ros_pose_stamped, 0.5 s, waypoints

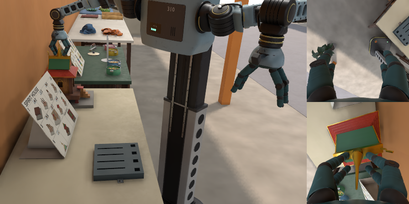R 147 -746 1047, 0 1 -100, 60 -80 -1, 36, tips 19 -26 131, 19 26 131, -19 26 131, -19 -26 131. L 303 504 1217, 0 0 -100, 0 -100 0, 112, tips 19 66 131, 19 -66 131, -19 -66 131, -19 66 131. Base. Camera 1070 760 1500, -70 -58 -40, -66 75 6
right_pose: {position: {x: 0.1465, y: -0.7458, z: 1.0468}, orientation: {x: -0.949, y: -0.315, z: 0.000, w: 0.004}}
right_gripper: {position: 0.0359}
right_thumb: {thumb_x: 0.0187, thumb_y: -0.0263, thumb_z: 0.1313}
right_index: {index_x: 0.0186, index_y: 0.0258, index_z: 0.1311}
right_middle: {middle_x: -0.0186, middle_y: 0.0264, middle_z: 0.1310}
right_ring: {ring_x: -0.0186, ring_y: -0.0260, ring_z: 0.1311}
left_pose: {position: {x: 0.3028, y: 0.5041, z: 1.2167}, orientation: {x: 1.000, y: 0.000, z: -0.001, w: 0.000}}
left_gripper: {position: 0.1117}
left_thumb: {thumb_x: 0.0186, thumb_y: 0.0661, thumb_z: 0.1310}
left_index: {index_x: 0.0186, index_y: -0.0662, index_z: 0.1310}
left_middle: {middle_x: -0.0186, middle_y: -0.0662, middle_z: 0.1310}
left_ring: {ring_x: -0.0186, ring_y: 0.0662, ring_z: 0.1310}
base: {forward: 0.0000, left: 0.0000, turn_left: 0.000}

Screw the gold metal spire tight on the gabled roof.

right_pose: {position: {x: 0.1667, y: -0.7531, z: 1.0466}, orientation: {x: -0.598, y: -0.802, z: -0.001, w: 0.003}}
right_gripper: {position: 0.0220}
right_thumb: {thumb_x: 0.0187, thumb_y: -0.0182, thumb_z: 0.1293}
right_index: {index_x: 0.0186, index_y: 0.0148, index_z: 0.1281}
right_middle: {middle_x: -0.0186, middle_y: 0.0154, middle_z: 0.1280}
right_ring: {ring_x: -0.0186, ring_y: -0.0150, ring_z: 0.1282}
left_pose: {position: {x: 0.3029, y: 0.5043, z: 1.2164}, orientation: {x: 1.000, y: 0.000, z: -0.001, w: 0.001}}
